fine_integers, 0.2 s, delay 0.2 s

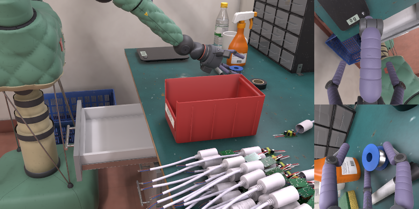R 857 -249 784, 91 0 -41, -21 -86 -46, 72. L 493 -45 1005, 0 0 -100, 0 -100 0, 102. Camera 323 -1317 1228, 17 86 -47, 98 -19 1
85663,-24947,78355,-23371,6327,-15221,7177,49286,-4470,100546,-31396,3,20,10200

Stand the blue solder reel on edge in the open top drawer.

85905,-25040,77962,-23370,6342,-15233,3174,49262,-4453,100552,-31406,-2,15,10199
